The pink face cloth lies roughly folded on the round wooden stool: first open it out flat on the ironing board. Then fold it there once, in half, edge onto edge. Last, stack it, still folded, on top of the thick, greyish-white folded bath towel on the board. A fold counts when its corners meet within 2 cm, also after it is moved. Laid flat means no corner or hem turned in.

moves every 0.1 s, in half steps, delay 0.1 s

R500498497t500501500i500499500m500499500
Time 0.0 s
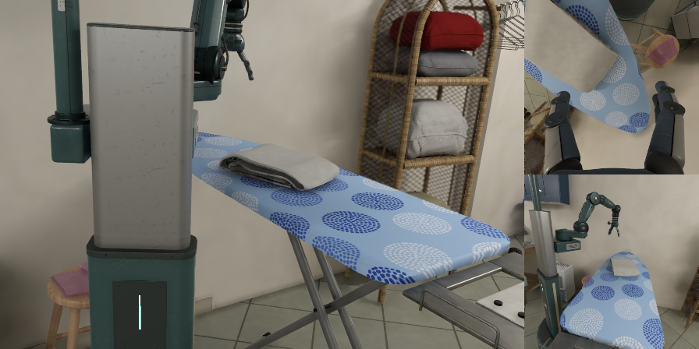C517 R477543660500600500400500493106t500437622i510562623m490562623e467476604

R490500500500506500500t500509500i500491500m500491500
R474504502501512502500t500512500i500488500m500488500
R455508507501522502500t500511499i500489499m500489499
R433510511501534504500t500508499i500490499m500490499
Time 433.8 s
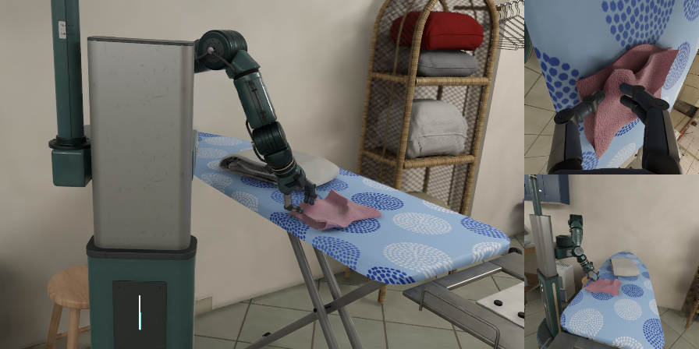C517 R532612569544582536563443553021t500482621i510518623m490518623e477518563

hold
hold
R497488500498500501500t500495500i500505500m500505500
R496476498498500504500t500488500i500512500m500511500e506470505
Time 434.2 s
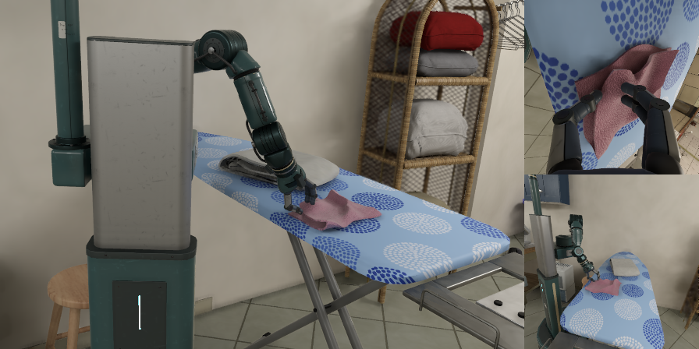C517 R532611569544582536563443553025t500480622i510520623m490520623e477517564

R497470500498504504500e509462508
R500470500496508505500m500507500e503460513
R500476503497520510500i500503500e506462518
R500486507497534512500e505468526
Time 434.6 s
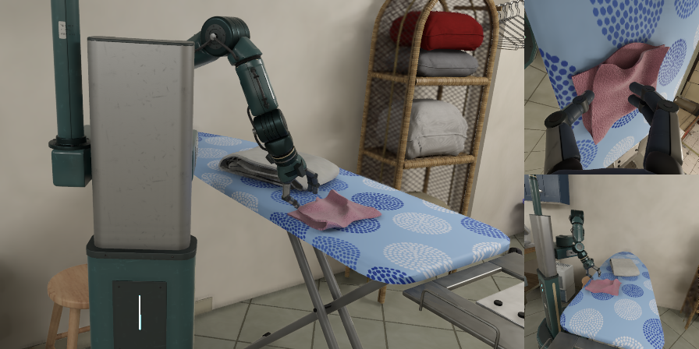C517 R531605569542585531570448549046t500469622i510530623m490529623e479509566

R501492512497544515500m500501500e507474532
R503494513497552515500
R504496512497556515500
R503496513495556514500
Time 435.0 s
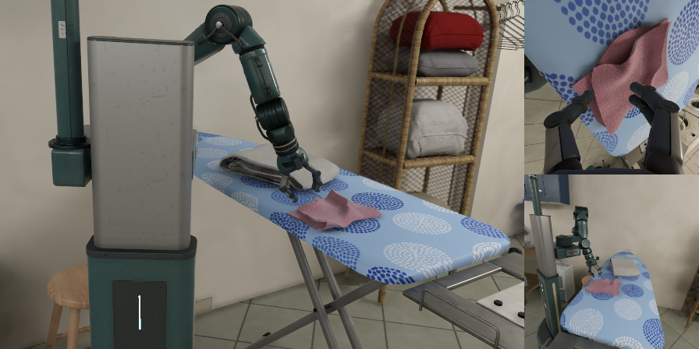C517 R532604571540591512589458519046t500469622i510530623m490530623e480504574

R503496513495558509500
R503496513494558505500
R504494512494558502500
R503496513493558500500
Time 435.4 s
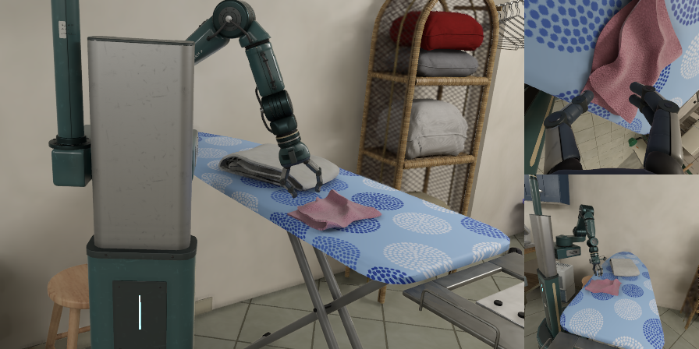C517 R532603574537593491590462480046t500469622i510530623m490530623e483501583

R504496512493558498500
R504496512492558493500
R503496513491556489500
R501496514492554486500
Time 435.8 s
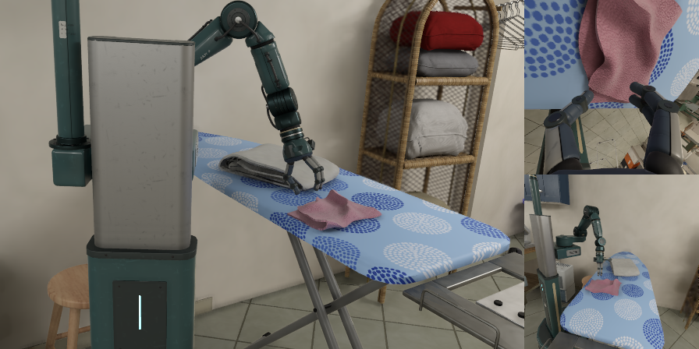C517 R533602576532590470572456446046t500469622i510530623m490530623e484502591

R501496512491552485500
R505500509490546487500
R506510505493532490500
R507520502495520494500
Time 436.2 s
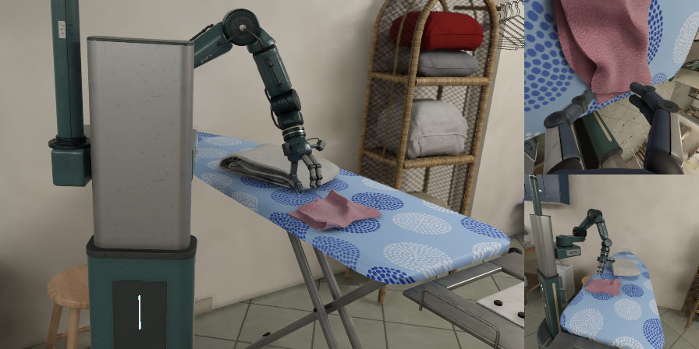C517 R534602578528584454546446429046t500469622i510530623m490530623e486507598

R507524500496510495500
R508526497498502497500
R505528496
R505524496499498498500
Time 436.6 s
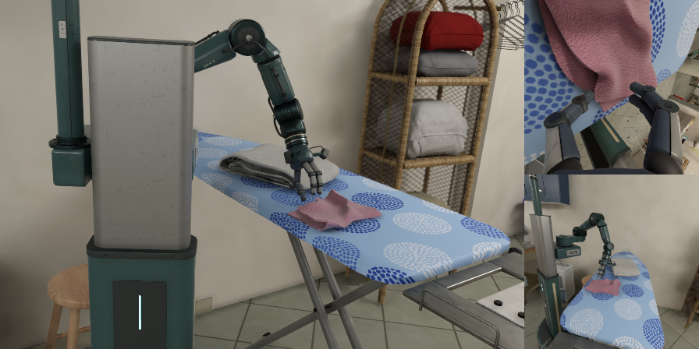C517 R536608578528583451541444428046t500469622i510530623m490530623e489513599

R503514498
R502504499499500498500
hold
hold
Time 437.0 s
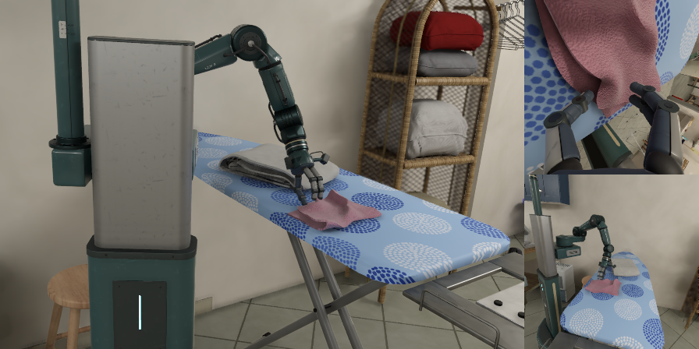C517 R536610578528582450541443429046t500469622i510530623m490530623e490515600

hold
hold
R498498497
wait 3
R504502502t500508500i500492500m500492500
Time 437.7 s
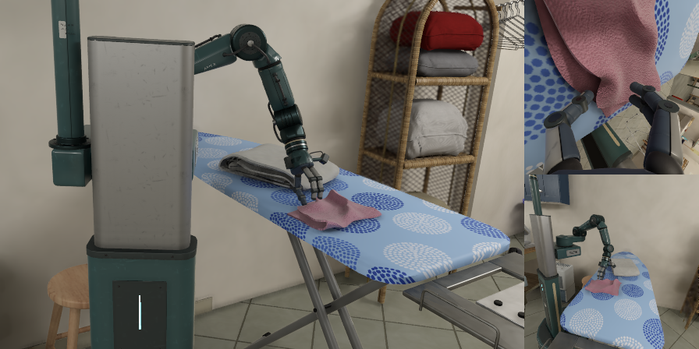C517 R536610578529582450541443429046t500469622i510530623m490530623e490515600

R510504503t500503500i500497500m500498500
R511504504t500514497i500489498m500489498
R511502504t500504500i500495500m500495500
R510502500t500504501i500495500m500496500
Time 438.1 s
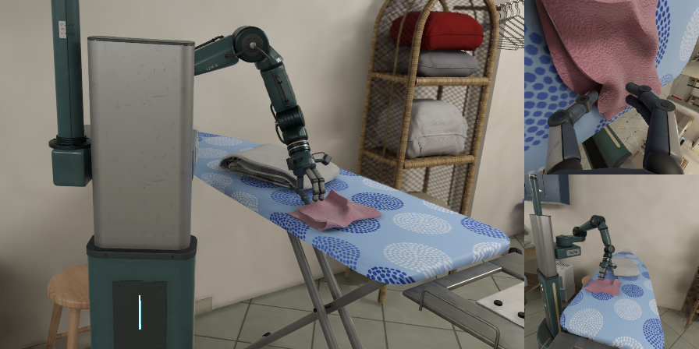C517 R538611579528582450541443429028t500479621i510521622m490522622e491516600

R508502494t500501501
R508502491t500514495i500489497m500489497
R507502490t500501500i500499500m500498500
R506502488t500506499i500495499m500495499
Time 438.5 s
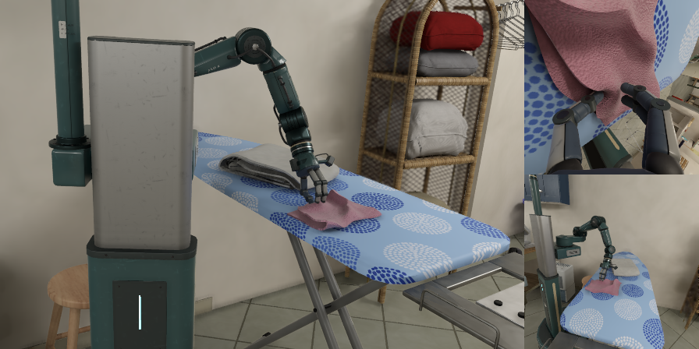C517 R540612577528582450541443429015t500486620i510515622m490516622e493517599

R504502489t500494503i500504502m500503502
R502502493i500503501
hold
hold
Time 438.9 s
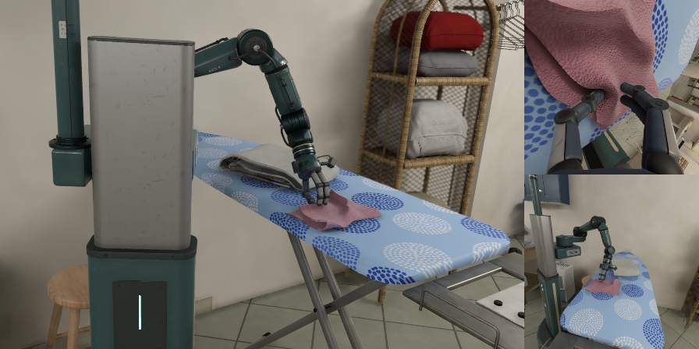C517 R541612576528582450541443429022t500482622i510519623m490518623e494518599

Rt500498500
hold
R499500498501500502500t500498500
R500500497506500505500t500498500
R501500494515500509500t500497501
R501502492521500511500
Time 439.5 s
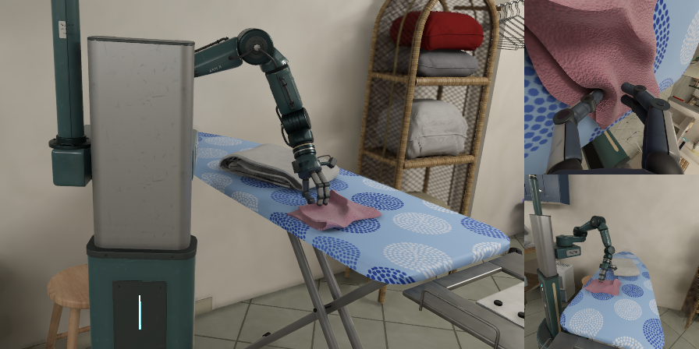C517 R541612576526584453542446427023t500481622i510519623m490519623e495516597

R501502492524500514500
R501504492527500515500
R500504490527500515500
R500504490527500515500e535482458
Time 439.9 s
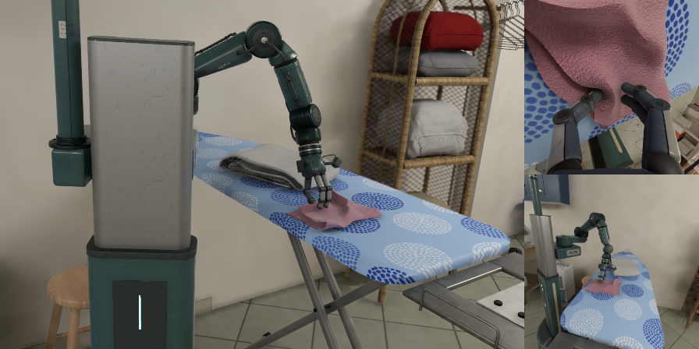C517 R541613575517594470547466419024t500480622i510519623m490519623e502510589

R501504492524500514500
R500502493520500513500
R498502494515500509500
R498502497508500504500
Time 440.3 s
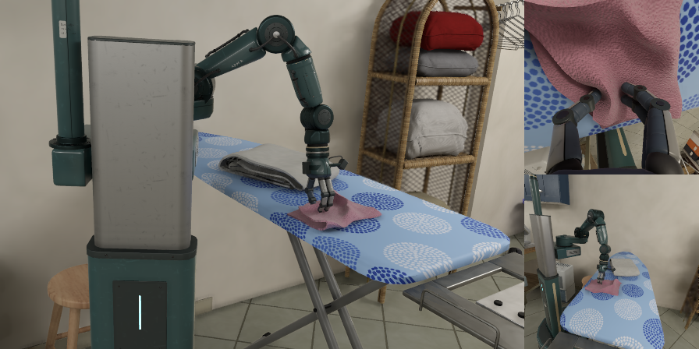C517 R542614574507599486549484414025t500479622i510519623m490519623e509508581

hold
hold
R497500500t500501500i500498500m500498500
Rt500505500i500495500m500494500
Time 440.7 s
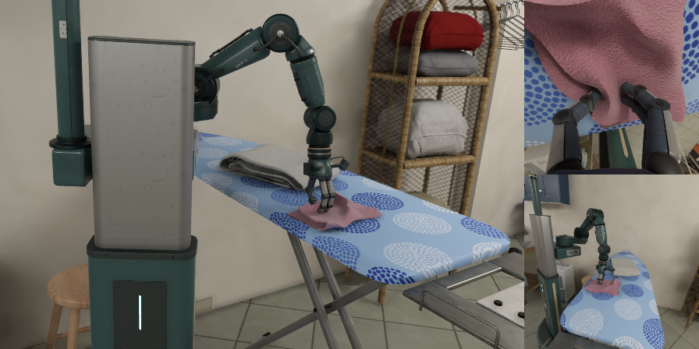C517 R542614573506599488549487414025t500479622i510519623m490519623e509507581

hold
R497500500t500506500i500495500m500494500
Rt500506500i500495500m500494500
Rt500506500i500495500m500493499
